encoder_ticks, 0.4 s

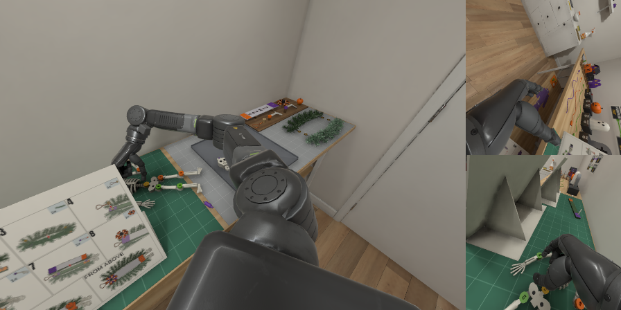R joints 65 57 -62 70 117 -81 -44, 477 -320 84, -32 21 -92, 53 85 1, 25, tips 15 19 124, 15 75 126, 6 43 74, -10 41 63, -22 40 58. L joints -19 33 38 111 21 -44 137, 404 608 102, 100 0 -6, 3 -82 57, 96, tips 15 12 123, 21 -106 124, 4 -106 125, -13 -107 122, -28 -104 102. Torso joints 318. Base. Head -69 41. Camera 32 -79 555, 25 -70 -66, -93 -36 2
2790,2694,1347,2843,3376,1130,1542,25,15,19,124,15,75,126,6,43,74,-10,41,63,-22,40,58,1834,2423,2481,3306,2284,1552,3609,96,15,12,123,21,-106,124,4,-106,125,-13,-107,122,-28,-104,102,318,0,0,2048,1261,2516

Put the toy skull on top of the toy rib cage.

2708,2846,1373,2982,3388,1299,1690,25,14,19,124,15,75,125,6,43,74,-10,41,64,-22,40,58,1835,2423,2481,3307,2283,1551,3609,96,15,12,123,21,-106,124,4,-106,125,-13,-107,122,-28,-104,102,318,0,0,2048,1261,2516
